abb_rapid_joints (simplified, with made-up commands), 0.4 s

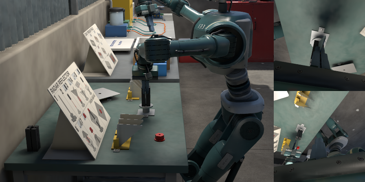R joints 116 62 -87 106 -49 109 101, 344 -248 354, -24 25 -94, -71 -70 0, 0. L joints 95 40 -104 123 90 -60 -8, 361 57 125, 1 -32 -95, 100 1 1, 1. Torso joints 386. Base. Camera 260 1831 664, 8 -95 -29, -100 -7 -2
T_ROB_R: MoveAbsJ [116.2,62.1,-86.9,106.2,-48.6,108.6,100.9], v10, fine, tool0;
T_ROB_R: g_MoveTo 0.0;
T_ROB_L: MoveAbsJ [95.5,40.1,-104.0,122.8,89.8,-60.0,-8.1], v10, fine, tool0;
T_ROB_L: g_MoveTo 1.1;
Set_torso [386.2];
Set_base [0.0,0.0,0.0];

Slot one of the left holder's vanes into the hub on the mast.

T_ROB_R: MoveAbsJ [116.3,62.0,-86.9,106.2,-48.6,108.6,101.0], v10, fine, tool0;
T_ROB_L: MoveAbsJ [95.0,40.3,-104.4,123.0,89.2,-59.7,-7.9], v20, fine, tool0;
T_ROB_L: g_MoveTo 22.1;
